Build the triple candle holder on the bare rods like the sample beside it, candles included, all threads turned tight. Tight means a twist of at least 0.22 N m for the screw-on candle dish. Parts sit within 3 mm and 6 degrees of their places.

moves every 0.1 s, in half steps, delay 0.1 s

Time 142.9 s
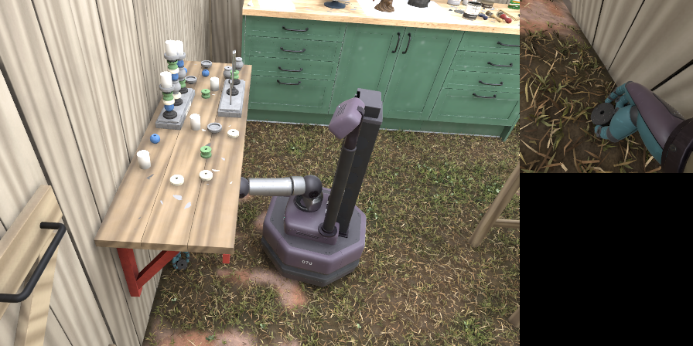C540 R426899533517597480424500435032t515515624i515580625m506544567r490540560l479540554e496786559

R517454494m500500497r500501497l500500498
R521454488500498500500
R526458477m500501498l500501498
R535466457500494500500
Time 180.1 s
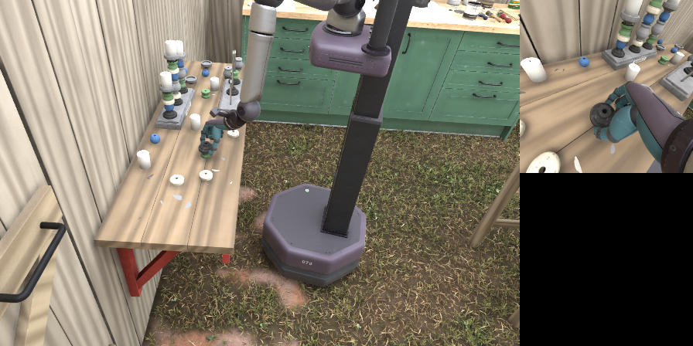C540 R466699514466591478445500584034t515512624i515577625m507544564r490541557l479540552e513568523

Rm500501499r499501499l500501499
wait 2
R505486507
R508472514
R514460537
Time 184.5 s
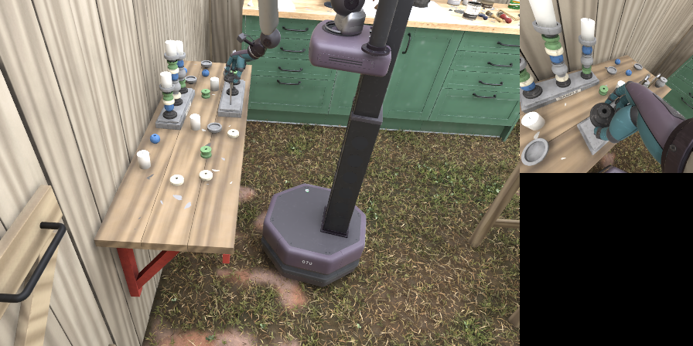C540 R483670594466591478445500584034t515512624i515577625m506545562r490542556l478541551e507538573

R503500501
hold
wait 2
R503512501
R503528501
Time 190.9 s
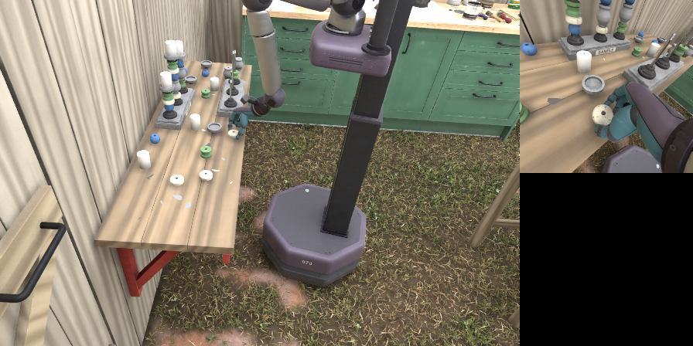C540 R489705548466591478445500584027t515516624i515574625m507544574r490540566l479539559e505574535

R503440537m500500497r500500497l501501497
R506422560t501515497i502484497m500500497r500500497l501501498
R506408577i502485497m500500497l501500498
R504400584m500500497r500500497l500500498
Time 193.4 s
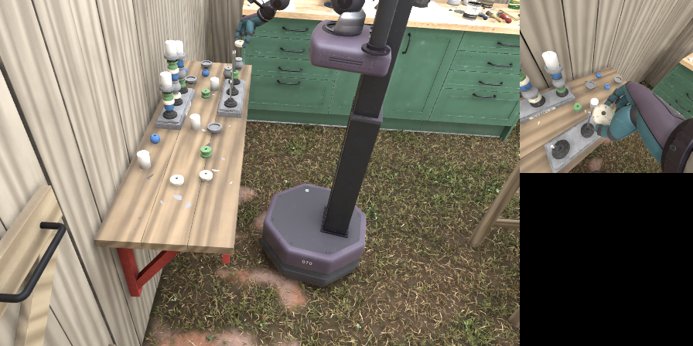C540 R491644624467591477445501584026t515518624i515573625m507545563r490542556l478542551e534512595

R488500492
R475500486
R467504481
R468506482
R478510487
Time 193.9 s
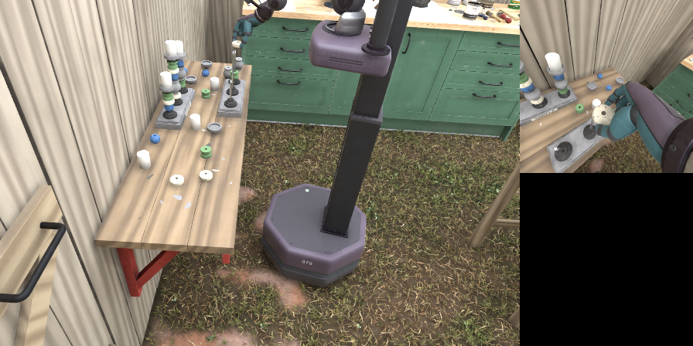C540 R487644622467591477445501583026t515518624i515573625m507545563r490542556l478542551e531513592

R486512492
hold
hold
R502504499
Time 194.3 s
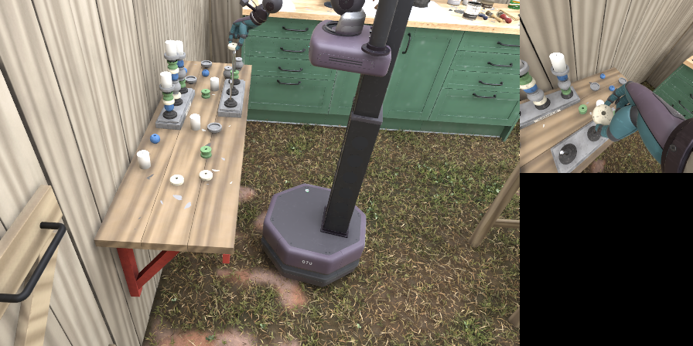C540 R484646620467591477445501584026t515518624i515573625m507545563r490542556l478542551e529515591

R503508501
R503512501
R503512501
hold
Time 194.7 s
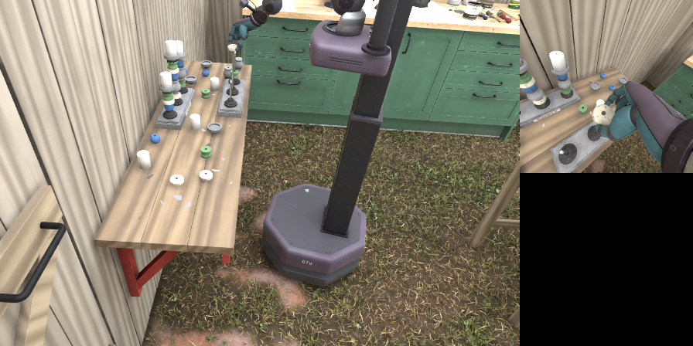C540 R484647620467592477445501584026t515518624i515573625m507545563r490542556l478542551e528516592

hold
hold
R502514499
R502532499
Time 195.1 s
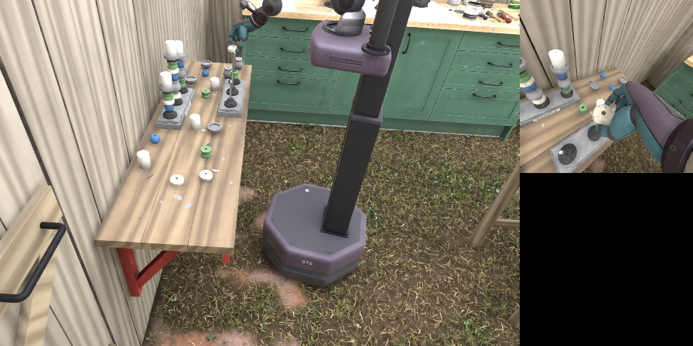C540 R484648620466591477445500584026t515518624i515573625m507545563r490542556l478542551e526517592

R502556499e446554510
R503570501e435570514
R504588500e425588518
R503598501e427602521
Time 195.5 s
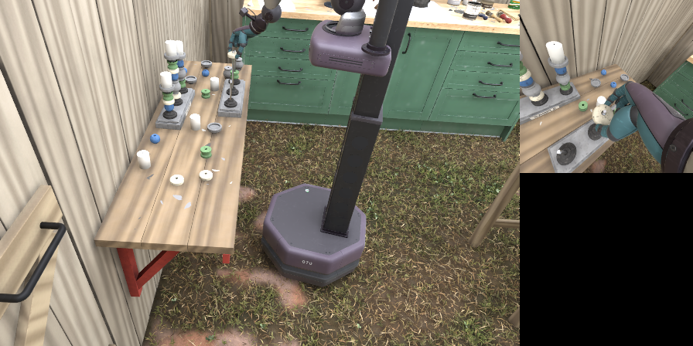C540 R484656620467592477445501583026t515518624i515573625m507545563r490542556l478542551e519524594

R504608499
R503608501
R504604500
R503594501
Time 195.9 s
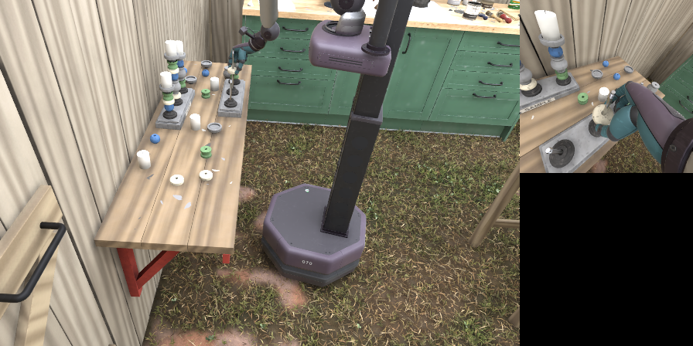C540 R484674620467591477445501583026t515518624i515573625m507545563r490542556l478542551e507542598

R504572499
R502548499t500511498i501488498
R502524499t500504500i500496500
R503512501t500499500i500501500
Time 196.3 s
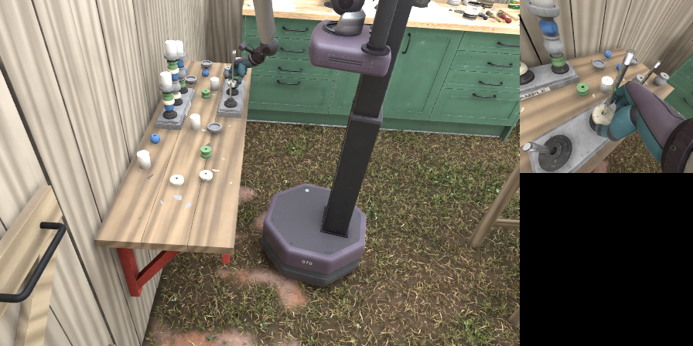C540 R484689620466591477445501584026t514518624i515573625m507545563r490542556l478542551e502558601

Rt500497500i500503500
Rt500495500i500505500
Rt500490500i500512500m500499505r500500503l500498504
Rt501493500i501509500m500499506r500499504l500499503
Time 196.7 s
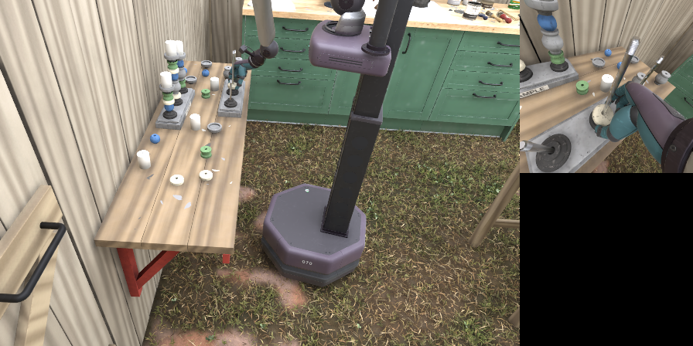C540 R484690620466591477445501584031t514515625i514576626m507545563r490542556l478542551e501559601

Rt501496500m500500506r500498507l501498506
R503496501m500500506l501500503
R508482505m500500505r500500504l500500503
R515464511500498500500t500504500i500496500m500499504r500500504l500499503
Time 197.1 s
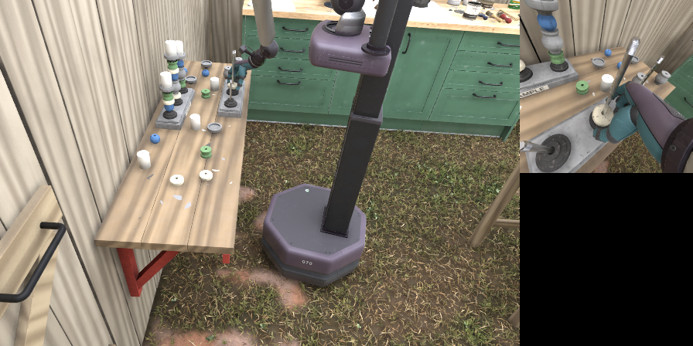C540 R484689620467591477445501584042t515508625i515585626m507544571r490540563l479540557e502558601

R520434518501494502500t500505500r500500502e525438510
R521410522500488500500t500503500r500500502e540412510
R514388527500486500500t500503500i500496500e559386510
R507380534500486500500t500509499i500491499m500500498r500500498l501501498e574376510
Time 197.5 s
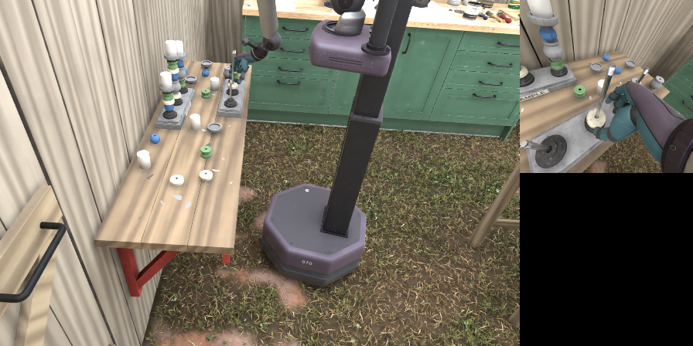C540 R487678623467591476441500581036t515512625i515582626m507543574r490540566l478539559e508545603

R497392542500490500500t500502500i500497500m499500500r499500500l501500500e577392511
R485414551t500498500i500503500m500500501l500500501e566418511
R469446559498502501500r500500501e544454515
R452472570498508501500
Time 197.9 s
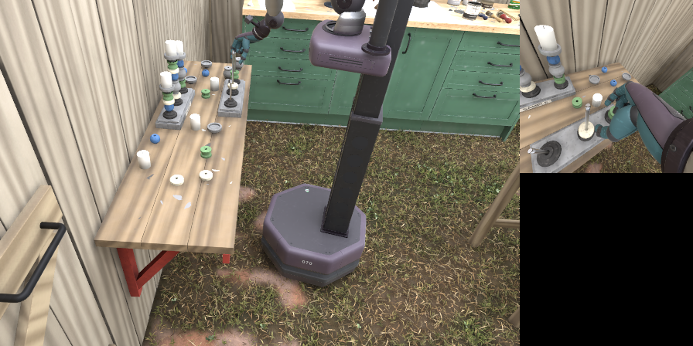C540 R487662629469592475437500578030t515515624i515578625m506543574r490540566l479539559e517531604

R432502579500512500500
R419524586500516500500
R416546590500518500500
R421562590500518500500
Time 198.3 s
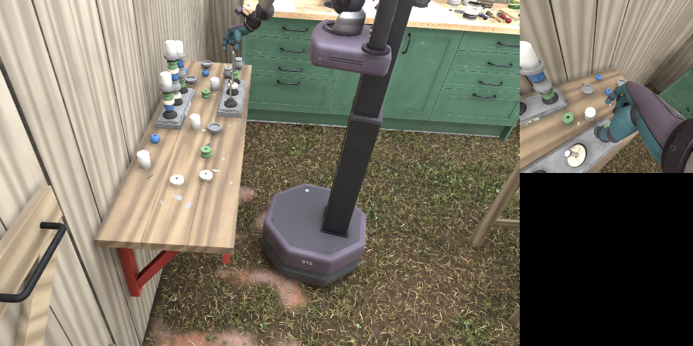C540 R476660642467591476442501581035t515512624i515581625m507543575r490540566l478539560e519531608

R431576588501518502500
R442586590503518501500
R449590590503516501500
R453592591501516502500e477612541
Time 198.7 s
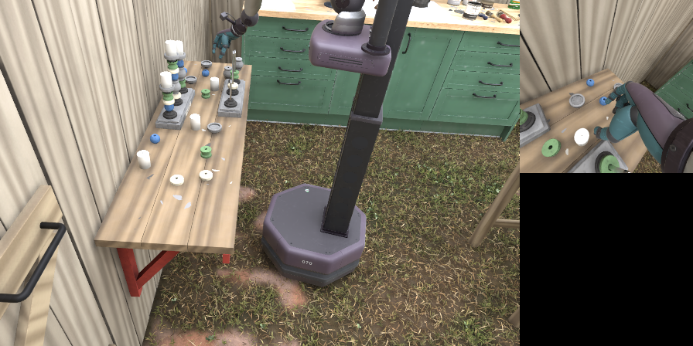C540 R462674660465591480452501588035t515512624i515581625m507543575r490540566l478539560e512550617

R453588589500514500500e485612540
R453582580500512500500e492608535
R463568561e495594527
R478554538503506501500e498572518
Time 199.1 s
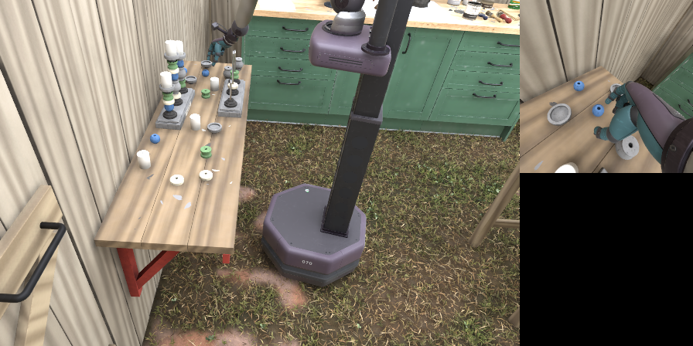C540 R453689675463591482459501591035t515512624i515581625m507543575r490540566l478539560e511568625

R489532517e498542507
Re498520501
hold
hold
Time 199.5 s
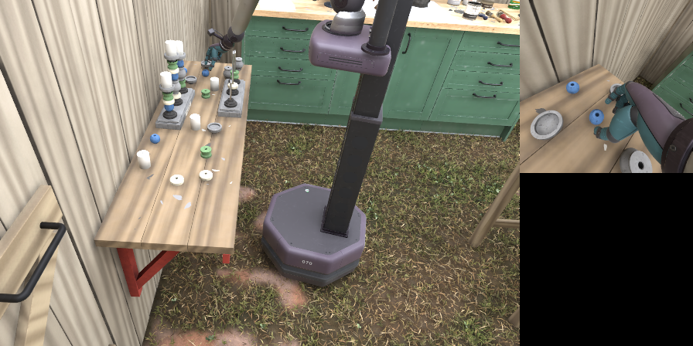C540 R451695679463591484460500592035t515512624i515581625m507543575r490540566l478539560e511573626

R502500499
hold
hold
hold
hold
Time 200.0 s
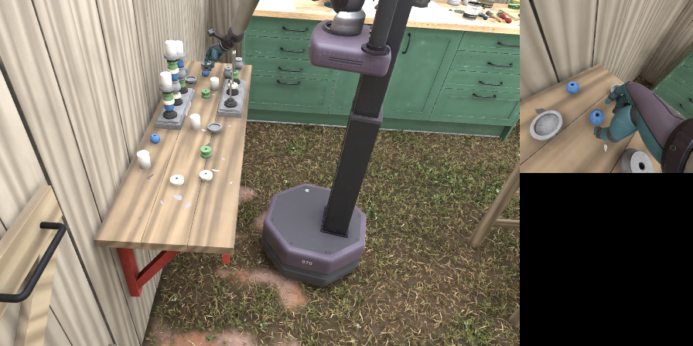C540 R451695679463591484460500592035t515512624i515581625m507543575r490540566l478539560e511574626

hold
R501498497
hold
hold
R501498497
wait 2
R499508498
R495518498
R492530495
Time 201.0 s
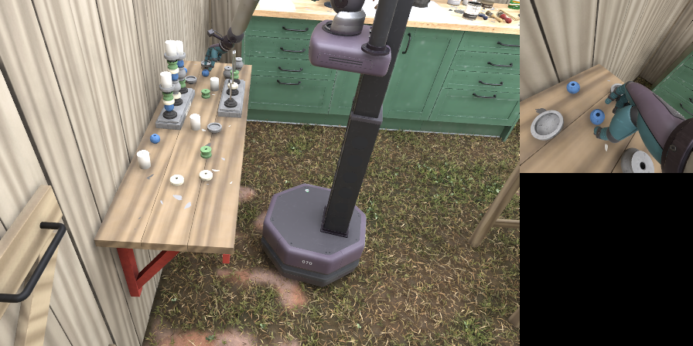C540 R450696678463591484460500592035t515512624i515581625m507543575r490540566l478539560e510574626

R490536495t500506500i500495500
R492534495
R494528496t500506500i500495500
R497516497t500505500i500495500
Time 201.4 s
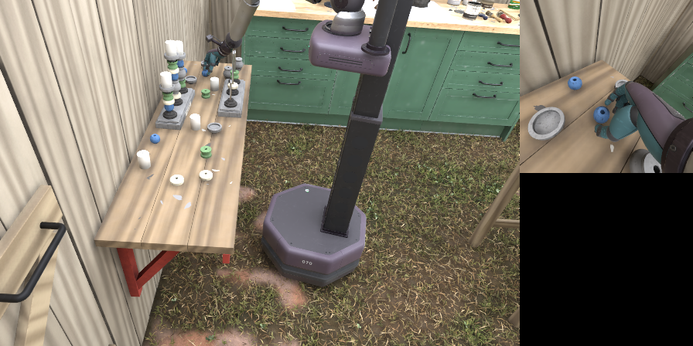C540 R448703678463591484460500592027t515517625i515576625m507543575r490540566l478539560e509581625

Rt500504500i500495500
Rt500504500i500495500
Rt500504500i500495500
Rt500504500i500495500
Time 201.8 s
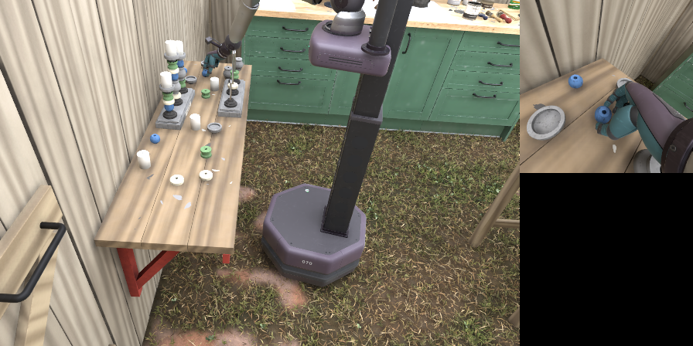C540 R448704677463591484460500592021t515521625i515571626m507543575r490540566l478539560e509583625

R504496499t500502499i500498499
R504480494t500507498i500493498m500500498r500500499l501500499
R506462487500498500500t500513497i501488497m500500497r500500497l501500497
R512436465500494500500t501515497i502486497m500500497e493430481
R521418443500492500500m500500497r500500497l501500497e490408468
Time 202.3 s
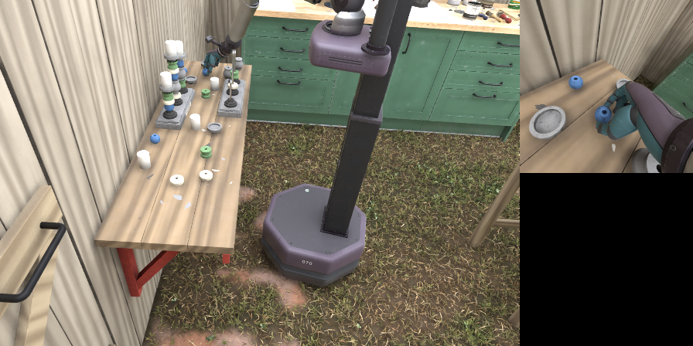C540 R449700676463591484460500592019t515523624i515570625m507543572r490540564l479539558e509577624

R528406423500490500500i502486497m500500497r500500497l501500497e489390449
R534404410500490500500m500500497e492388441
R538408402m500500497r500500497l500500498e498390432
R539410400498494501500m500500497r500500497l500500498e502396426
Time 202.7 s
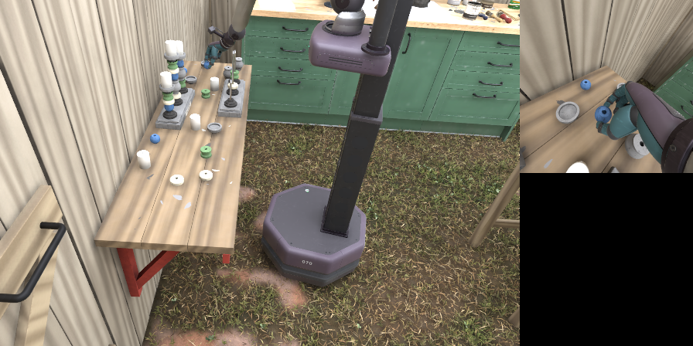C540 R453684663464591482455500589018t515523624i515569625m507543569r490540561l480539555e507558613

R541412399e506402421
R543414398m500500497r500501497l500501498e512406414
R544416396499500498500e520408411
R544418396499502498500
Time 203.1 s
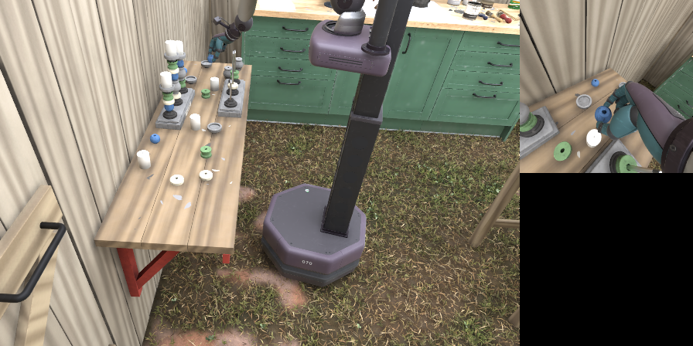C540 R460669646464591481454500589018t515523624i515569625m507543565r491541558l479540552e508541599

R546420395m500501498r499501499l500501499
R547424394500504500500
R551428393500504500500
R553436392500506500500m500501499r500502499l500501499
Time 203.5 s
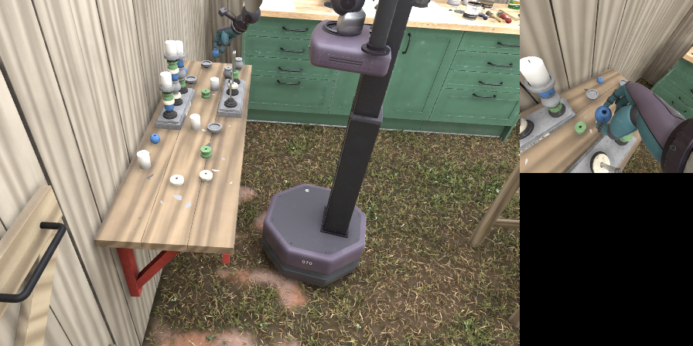C540 R467657630464591482455500589019t515523624i515569625m507544563r490542556l479541551e513530586

R558454394498508501500
R560476400498508501500
R565504411e514498409
R564530422500504500500e493524419
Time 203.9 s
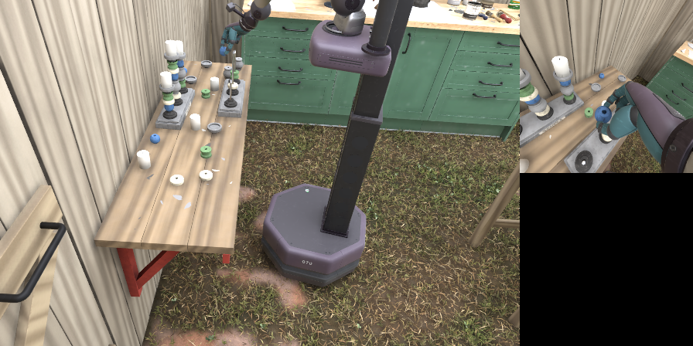C540 R476648612463591483459500591019t515523624i515569625m507545562r490543556l478542550e521520568

R565554435e469548435
R561566447
R545560461
R529546476
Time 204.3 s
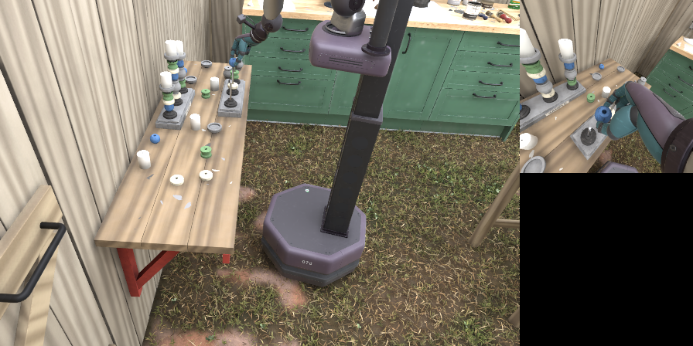C540 R488657598462591484461500592019t515523624i515569625m507545562r490543556l478542550e515530555

R514524486
R507510495
hold
hold
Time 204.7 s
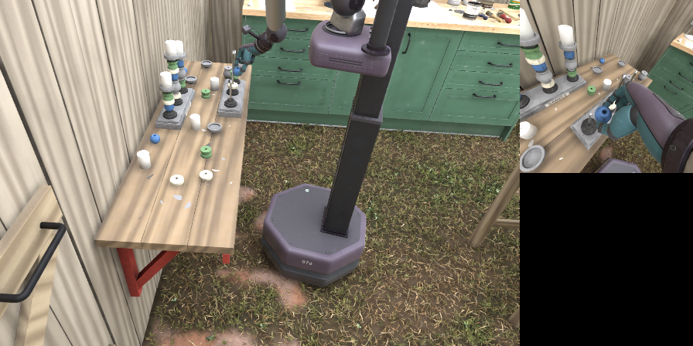C540 R490662596462591484461500592019t515523624i515569625m507545562r490543556l478542550e513533553

hold
hold
hold
R503500503
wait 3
R489500498
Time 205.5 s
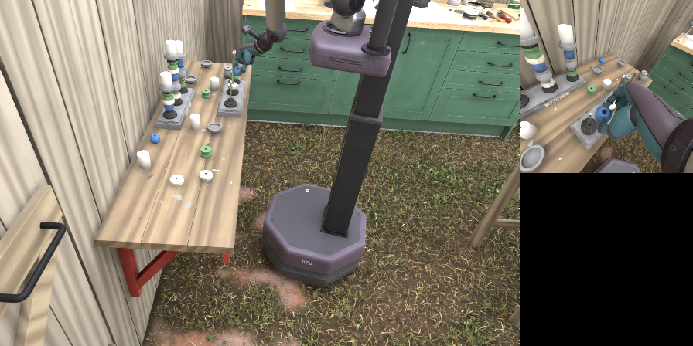C540 R490662596463591484461500592019t515523624i515569625m507545562r490543556l478542550e513534553

R476500494
R469504491
R470506490
R480512493
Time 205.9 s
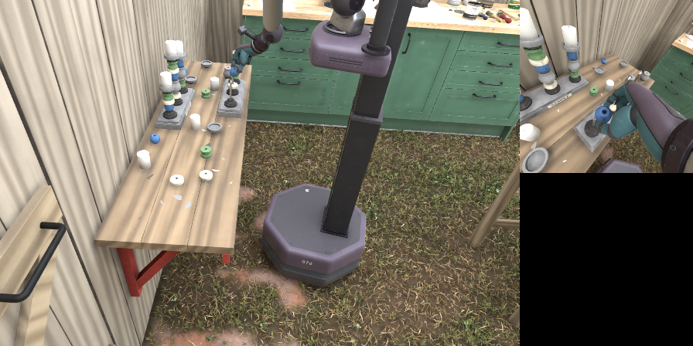C540 R486663594463591484461500592019t515523624i515569625m507545562r490543556l478542550e513534552

R488514496
hold
R501506502
R501504502
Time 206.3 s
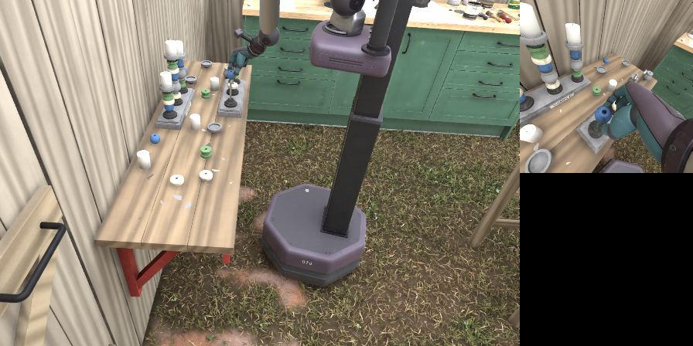C540 R484665594463591484461500592019t515523624i515569625m507545562r490543556l478542550e512536551

R501508502
R503510501
R503510501
hold
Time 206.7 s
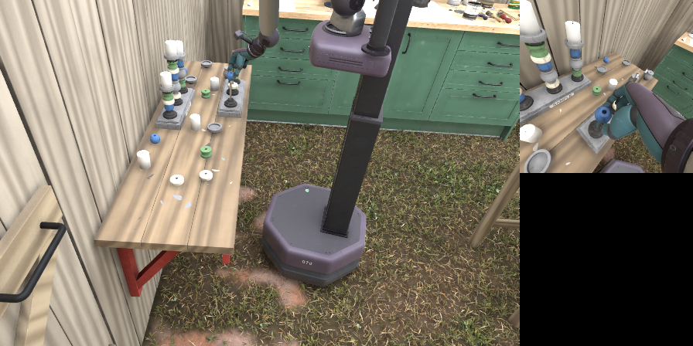C540 R484666594463591484461500592019t515523624i515569625m507545562r490543556l478542550e511538551

hold
R503500503
hold
Rt502514497
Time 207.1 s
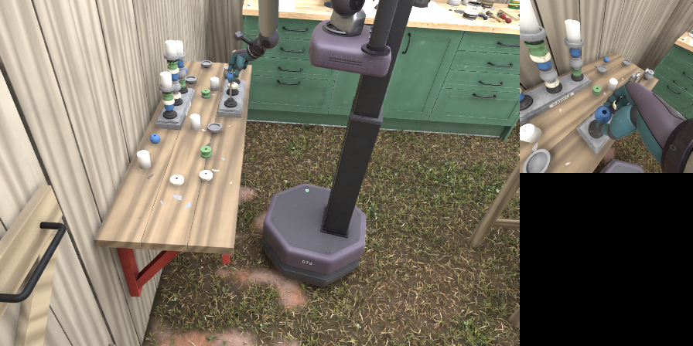C540 R484667594463591484461500592019t515523624i515569625m507545562r490543556l478542550e511538551

R503502501
R503514501
R503532501
R503552501e469558492
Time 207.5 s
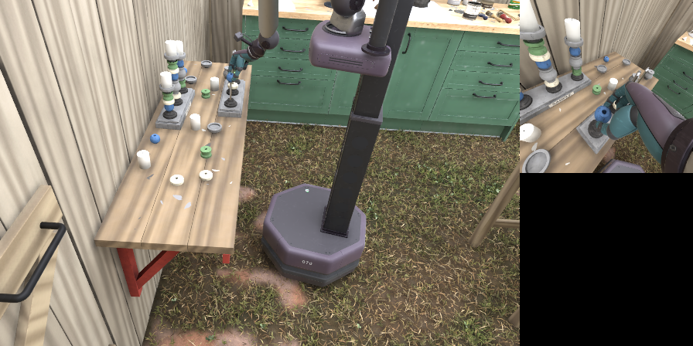C540 R484669594462591484461500592019t516523624i515569625m507545562r490543556l478542550e509540551

R503566501
R503578501
R503580501
R503566501
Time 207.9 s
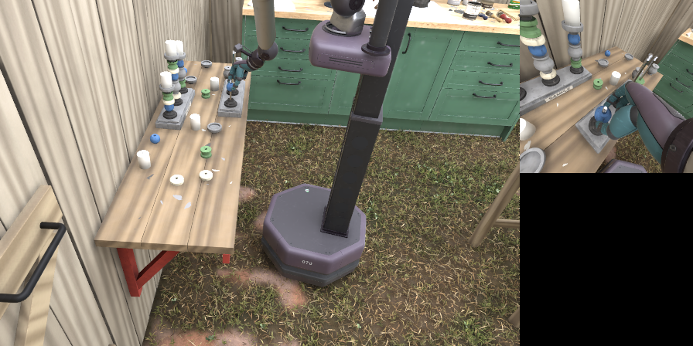C540 R484680594463591484461500592019t516523624i515569625m507545562r490543556l478542550e504550550

R503546501t500511498i501490498
R503524501t500504499i500497499
R503512501t500499500i500501500
Rt500497500i500503500
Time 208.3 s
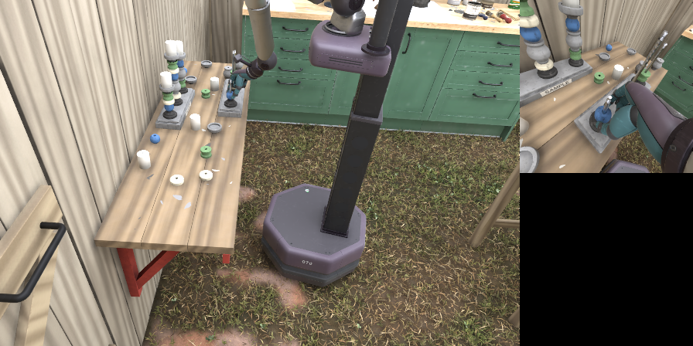C540 R484688594462591484461500592021t516522624i515570625m507545562r490543556l478542550e501561551

Rt500495500i500505500
Rt499490500i500510500m500499505r500498504l500499503
Rt499493500i500508500m500498507
Rm500499508r500498507l501498506
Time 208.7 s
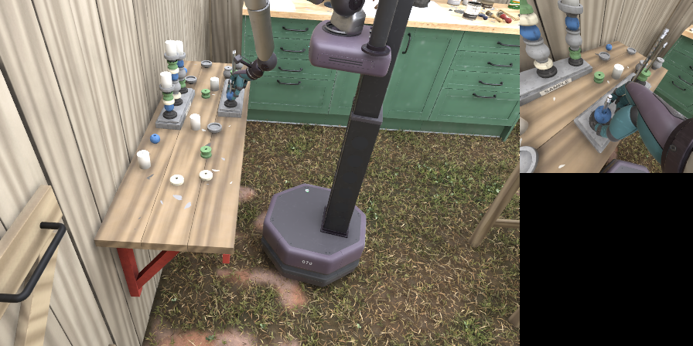C540 R484688594463591484461500592033t515514624i515579625m507544566r490542558l478541553e501561551

R503496503i500501500m500500506r500500504l500499503
R508484505500498500500m499500505r500500502
R514466510500496500500t500495500i500505500r500500502l500500502
R514438510500492500500t500495500i500506500e516440509
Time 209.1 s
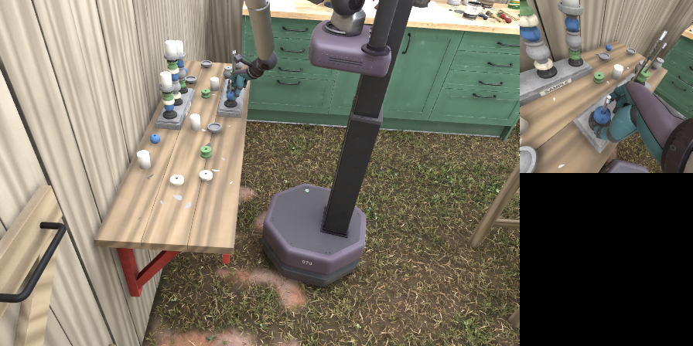C540 R484687594463591484460500592034t515513624i515580625m506543573r490541562l478540556e501560551

R508416505500488500500t500495500m500500501r500500502e528416511
R497412493500484500500r500500502l501500502e537408503
R489424476500484500500
R480446454500482500500
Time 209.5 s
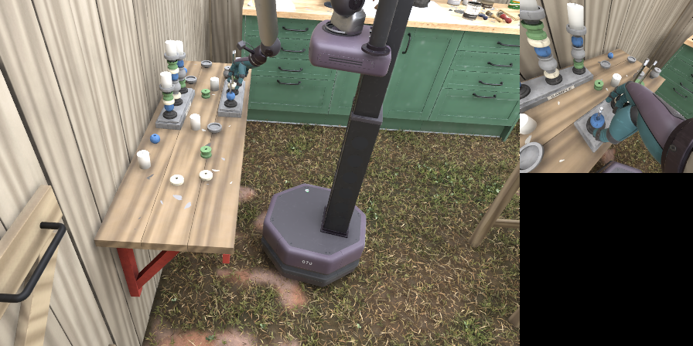C540 R485674594464591481454500589042t515508624i515586625m506543574r490541565l479539558e505548553

R474464433500482500500r500499501
R471488408500480500500
R471504389498478501500
R475520377498478501500e530514420
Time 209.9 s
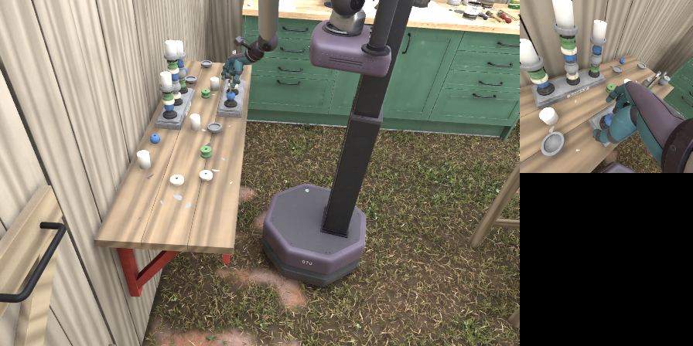C540 R480669582467592477444500583043t515507624i515586625m506543574r490540566l479540559e511539547

R478526374500478500500
R484532373500478500500
R488534372500478500500
R491536375498478501500
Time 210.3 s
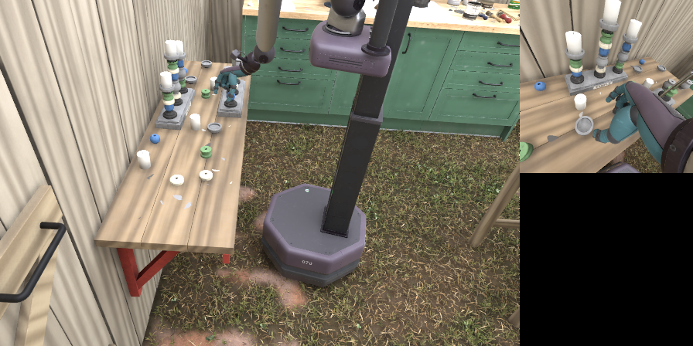C540 R476673559470592473433500575043t515507624i515586625m506543574r490540566l479540559e517542534

R493536374498476501500
R495536374500476500500e536536433
R495536374500476500500e540538431
R495538374500476500500
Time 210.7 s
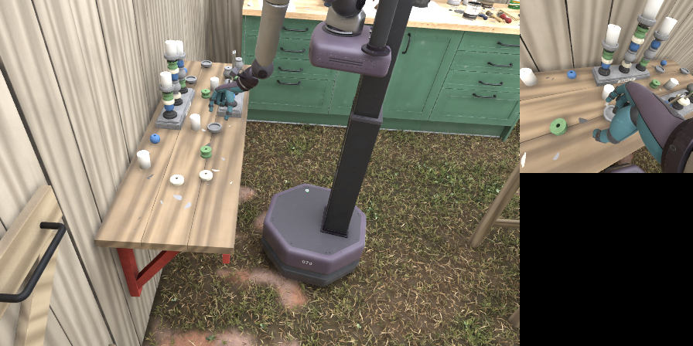C540 R475680537474591469424501565043t515507624i515586625m506543574r490540566l479540559e522548523

R493540374498476501500
R489540376499476503500
R489540376500476500500
R488536374500476500500
